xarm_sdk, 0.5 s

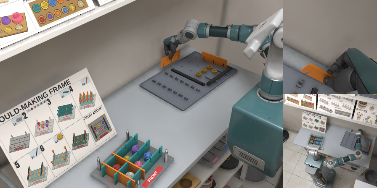R 702 -373 86, 6 -2 -100, 99 -12 6, 0, tips 15 40 125, 16 56 125, 7 45 64, -10 43 57, -22 41 52. Base. Camera -220 868 1034, 53 -59 -61, -75 -66 -1
arm.set_servo_cartesian([701.9, -372.8, 85.8, 176.5, 0.5, 83.1])
arm.set_gripper_position(0)
arm.move_thumb(15.0, 40.3, 124.6)
arm.move_index(16.1, 55.7, 125.4)
arm.move_middle(6.5, 44.6, 64.5)
arm.move_ring(-10.0, 42.7, 57.2)
arm.move_little(-21.7, 41.3, 52.1)
base.move(0.0, 0.0, 0.0)

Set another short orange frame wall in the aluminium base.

arm.set_servo_cartesian([670.7, -316.5, 130.7, 176.1, 0.8, 89.0])
arm.move_thumb(16.0, 48.8, 121.8)
arm.move_index(18.0, 47.7, 122.6)
arm.move_middle(6.5, 44.6, 64.8)
arm.move_ring(-10.1, 42.9, 57.1)
arm.move_little(-21.3, 41.3, 52.0)
base.move(-0.2, -0.2, 0.0)
